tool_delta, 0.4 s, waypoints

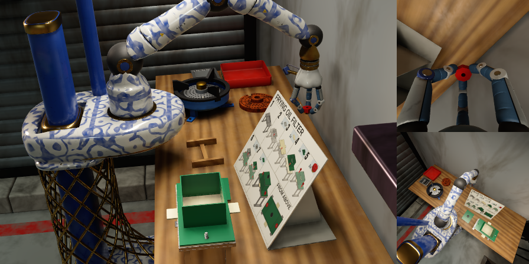R 318 774 1513, 0 100 0, 97 0 24, 25, tips 0 -20 146, 18 11 146, -17 10 145. Base. Camera 939, -3 49 87, 100 6 0

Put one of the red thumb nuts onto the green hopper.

R499475411501500506485t500514494i481487489m516492492
